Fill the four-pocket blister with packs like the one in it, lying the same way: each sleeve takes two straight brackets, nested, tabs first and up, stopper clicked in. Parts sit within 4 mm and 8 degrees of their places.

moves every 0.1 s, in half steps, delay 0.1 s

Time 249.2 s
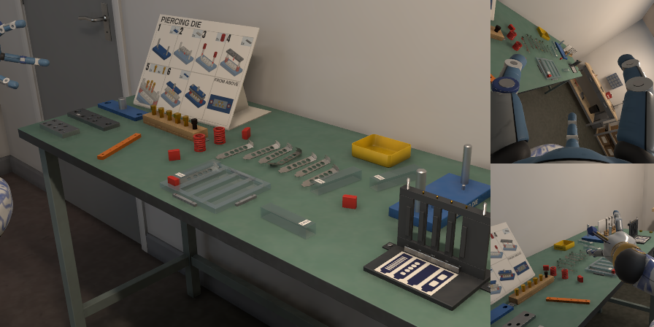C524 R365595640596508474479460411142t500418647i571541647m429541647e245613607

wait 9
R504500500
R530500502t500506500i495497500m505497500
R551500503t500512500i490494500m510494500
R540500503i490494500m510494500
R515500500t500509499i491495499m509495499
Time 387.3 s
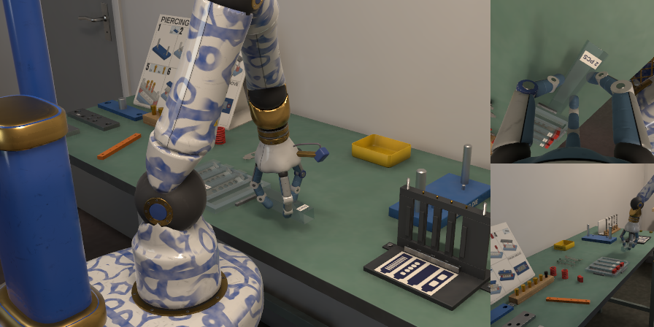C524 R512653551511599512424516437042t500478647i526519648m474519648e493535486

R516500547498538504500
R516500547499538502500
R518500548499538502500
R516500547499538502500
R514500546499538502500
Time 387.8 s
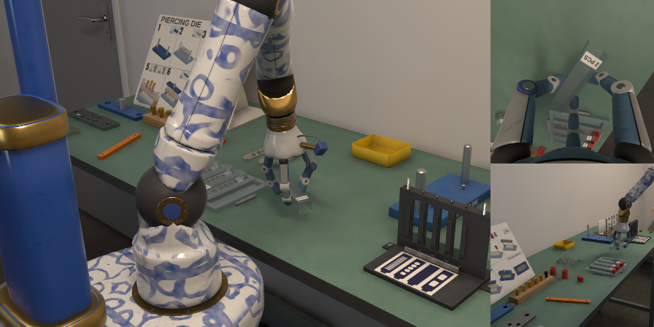C524 R517652565511599506405512470042t500478647i526519648m474519648e501539497

R514500546500538500500
R516498547500536500500
R516498547498536499500
R516500547498538499500
R515500549501538498500
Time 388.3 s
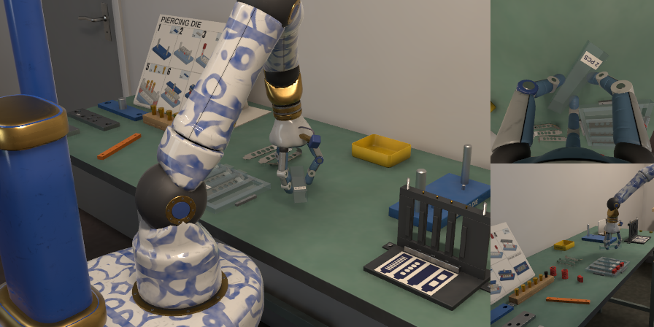C524 R520652576511599501401511501042t500478647i526519648m474519648e506545508

R516500547501538498500
R516500547499538497500
R516500547499536497500
R514500546500536496500
R514500546500538496500
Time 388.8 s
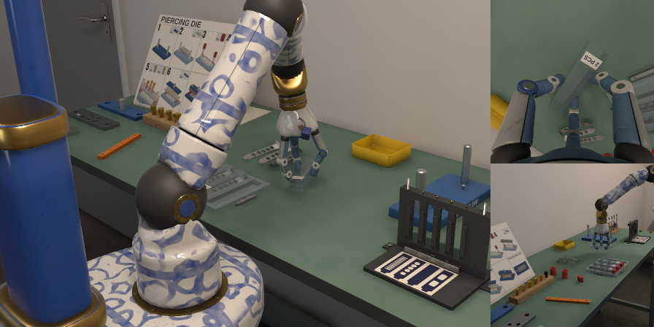C524 R525652590512599495408513538042t500478647i526519648m474519648e509552520

R516500547500538496500
R516500547502538496500
R514498546502536496500
R514498542500534496500
R510500526499522497500
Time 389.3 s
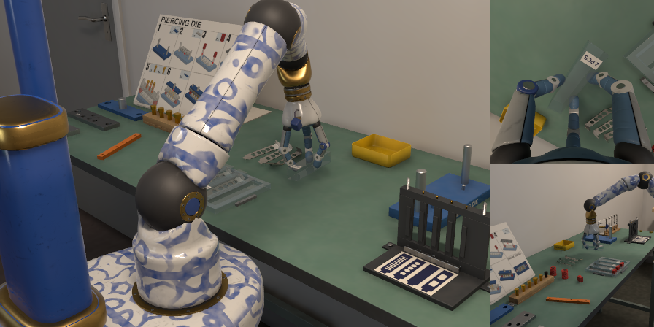C524 R529652602513599491427516567042t500478647i526519648m474519648e509560532

R502500510501508498500
hold
R501500498
hold
hold
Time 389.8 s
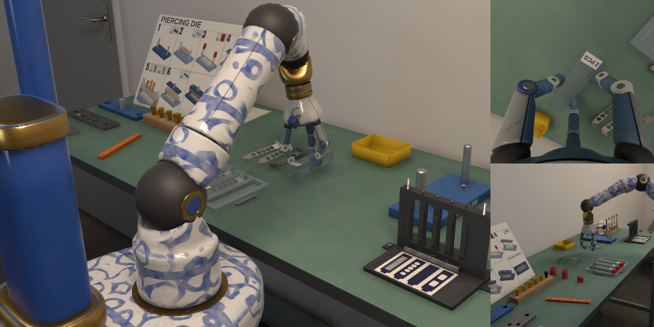C524 R530652604514599490432517572042t500478647i526519648m474519648e508563536

B503500500
B511501500
B520501500
B526502500
B525501500
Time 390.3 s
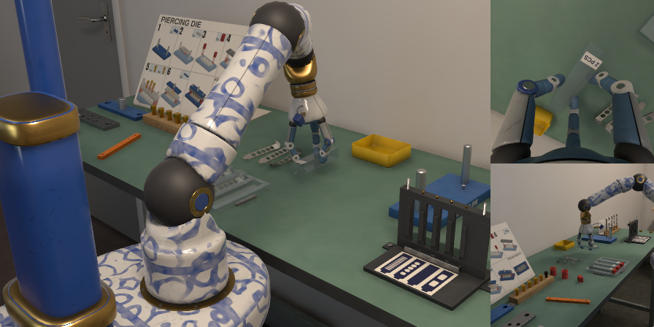C524 R534653609514599490432517572042t500478647i526519648m474519648e511563539

B518501500
hold
hold
hold
hold
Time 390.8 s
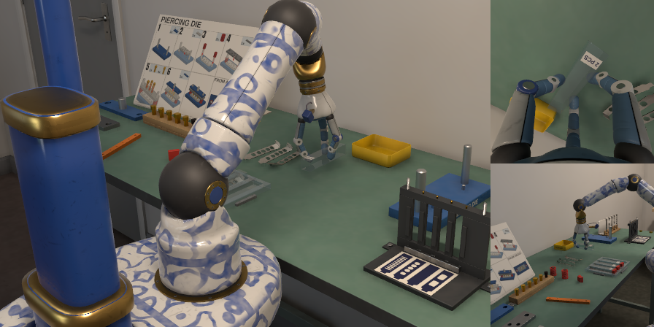C524 R538652613514599490432517572042t500478647i526519648m474519648e516563544

hold
hold
R500522500
R500542500
R500542500
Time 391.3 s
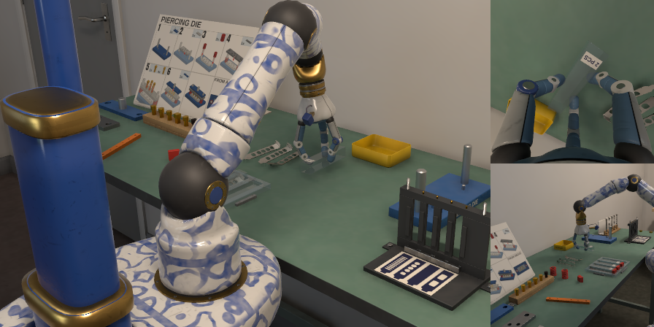C524 R538656613514599490432517572042t500478647i526519648m474519648e517563544

R500528500
R500514500
hold
hold
Rt500495498i506504500m494504500
Rt500496498
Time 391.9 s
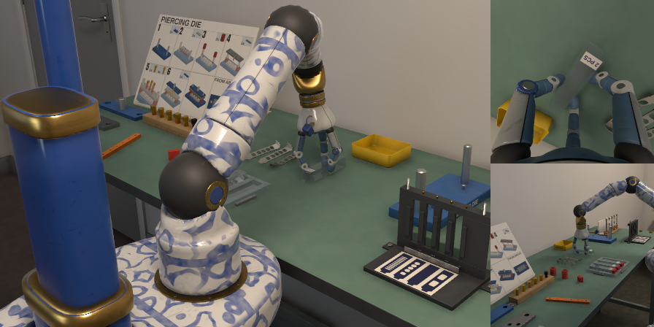C524 R538660613514599490432517572042t500478647i526519648m474519648e517566546

Rt500496498i507504500m493504500
Rt500493499i507504500m493504500
Rt500490501i507503500m496502500
Rt500489502i508503500
Rt500492502i507503500
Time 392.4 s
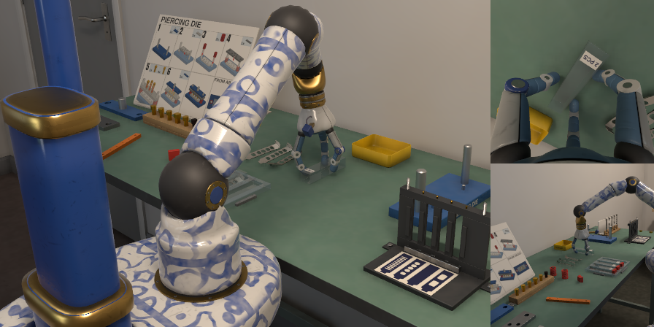C524 R538661613514599490432517572062t500468645i535524648m465524648e517566546

Ri505502501m500499500
Ri501500501
Ri496498501
Ri495498501
Ri494498500
R502498501i492498500
R502476501i492498499
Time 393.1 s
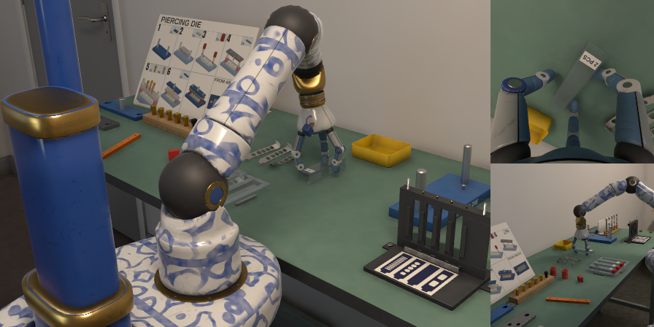C524 R538661613513599490432516572066t500462647i535524649m465523648e517566546

R500456500i498499499
R499464497i505499499m499499499
R500486500i506499499m498499499
Rt500501500i506499499m498499499
Ri504500499
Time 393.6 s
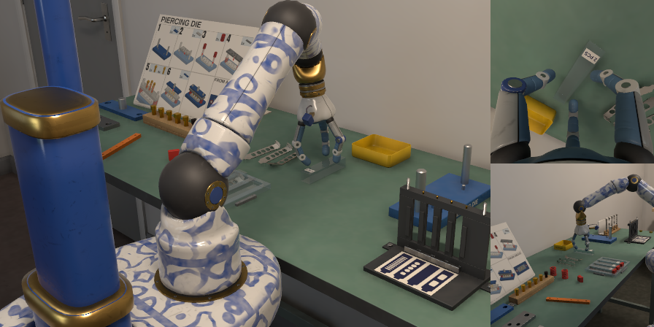C524 R538654613514599490432517572063t500462647i532522648m465523648e516563545

R495500502502500501500t500497496i501499496m500498496
R473500521512498503500t500501492i495496490m506496490
R446500541523494504500t500505488i492495486m509494486
R433498551529492504500t500509489i491495489m509495489
R432500553531494503500t500509493i491495494m509495494
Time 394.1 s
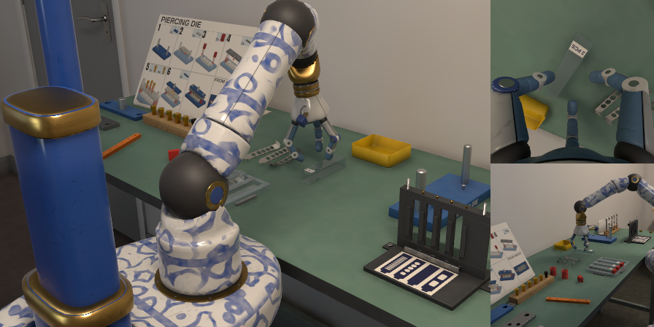C524 R532655618512599498431510571055t500464639i531518639m469518638e515562544

R432500553531494505500i491495498m509495498
R430500552531494505500i490494499m511494499
R430500552531494503500t500502500i491495500m509495500
R437500548530494502500t500505500i496497500m504497500
R460500530t500507500i497498500m503498500
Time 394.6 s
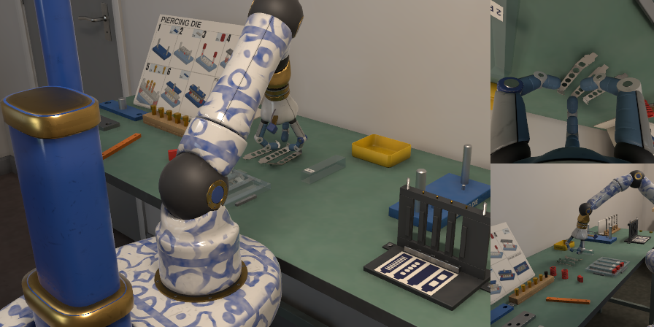C524 R516655631509597523427490568031t500473633i519511632m482511632e510558544

R487500509505498502500t500505500
Rt500504500
Rt500505500
R500500500t500502498i497498498m503498498
Rt500502499i499500500m500500501
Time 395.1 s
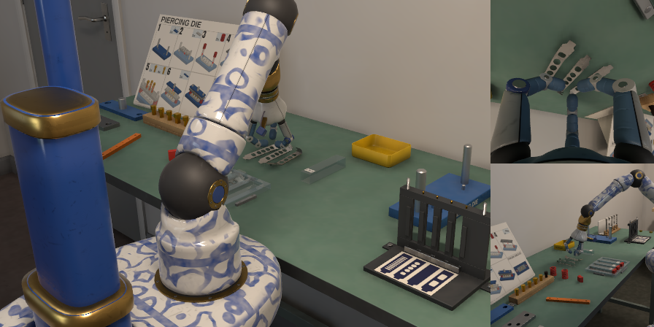C524 R509655637506594533426482565019t500481633i515508632m486508632e508557544

Rt500502498i496498498m503498498
Rt500506497i493496495m507496495
Rt500500501i500500501m500500499
Rt500499502i503502502m497502502
hold
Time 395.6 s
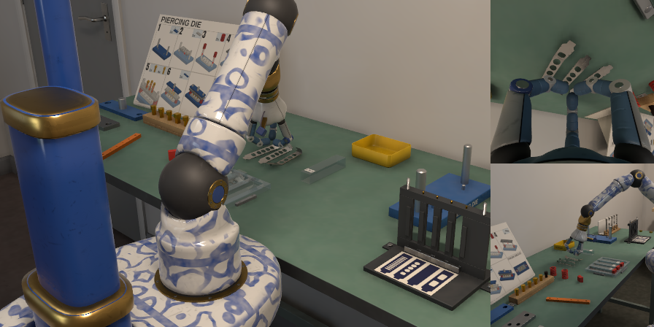C524 R509655637506594533426482565009t500485630i510506629m490506629e508557544

R499502502
R495514511487500505500
R493526521473500512500
R491532525467498516500
R490534522469498515500
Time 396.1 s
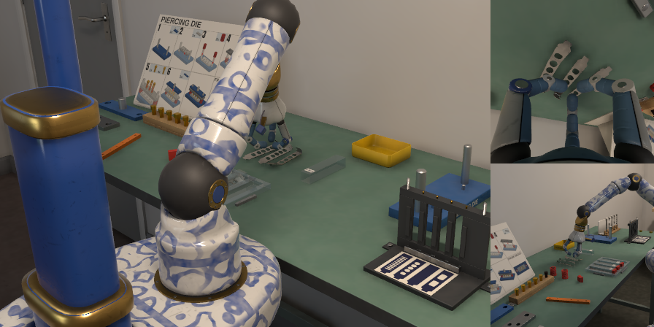C524 R508657639503597524426486566017t500483633i514508632m486508632e510563549

R491536516477500512500
R493534510488500508500
R498520504495500502500
hold
R500504500
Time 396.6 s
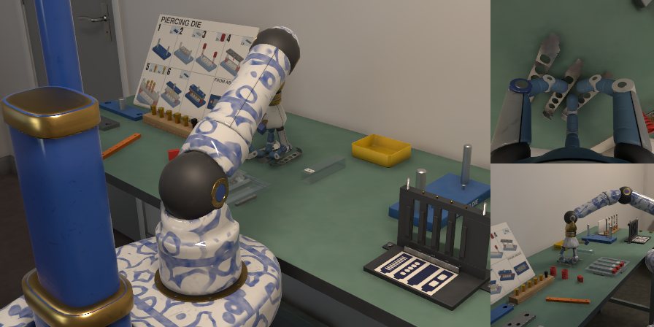C524 R506665642493600506427491568016t500484631i514508632m486508632e510579560

R500504500t500499502
Rt500501502i498499500m502499500
R500502500t500503501i496498500m504498500
hold
R499500502t500503501i496497500m504497500
Rt500503501i496497500m504497500
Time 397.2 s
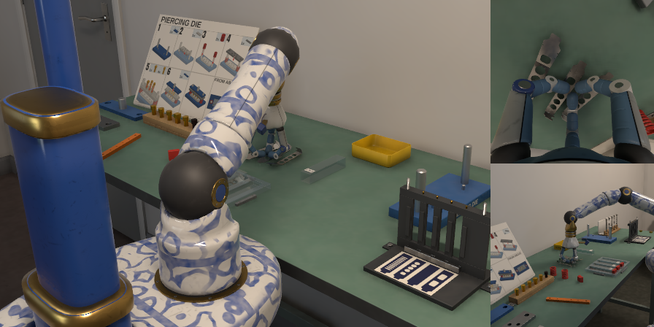C524 R506665642494600506427491568010t500487631i511507632m489507632e510579560

R500500500t500503501i496497500m504497500
Rt500503501i496497500m504497500
Rt500503501i495497500m505497500
Rt500503501
R503500499t500504501
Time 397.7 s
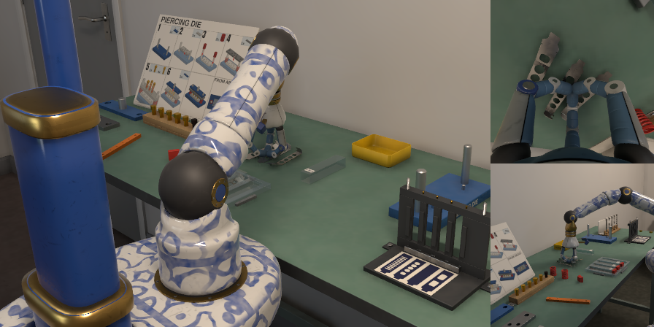C524 R505665642494600506427491568001t500491632i507505634m493505634e510579560

Rt500504500
Rt500501499i495496496m505496496
Rt500502498i493495495m507495495
hold
hold
R501496498
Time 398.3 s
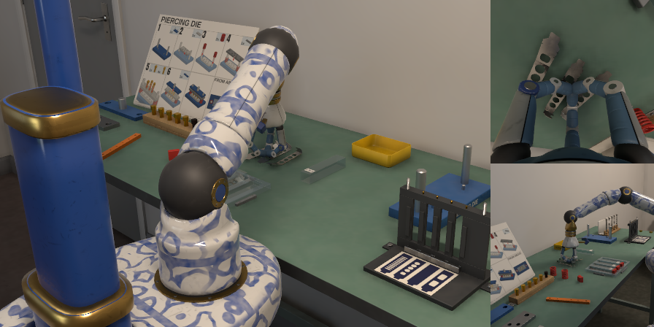C524 R506664642494600506427491568000t500493632i507504634m493504634e510579560

R501490498
R502484501
R502480501
R500476500
R500474500
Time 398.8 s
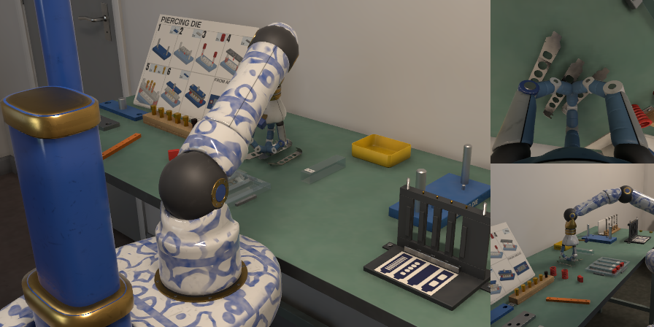C524 R506661642494600506427491568000t500492632i507503635m494504635e510577560

R500482500
hold
hold
hold
R500486476
R500474447500502500500
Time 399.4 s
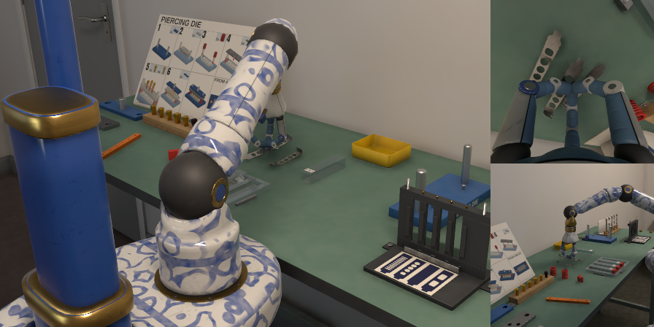C524 R506658642494600506427491568000t500492632i507503635m494504635e509576559

R500476423498504499500
R501490410
R503500402498504499500
R502500400498504499500
R500498399496504500500
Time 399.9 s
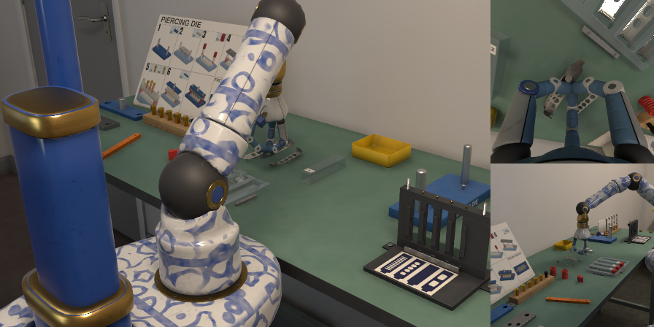C524 R506655625495600506428492569000t500492632i507503635m494504635e512559544

R501498402496504500500
R501500402
R500500403496502498500
R499508414496504498500
R500516432
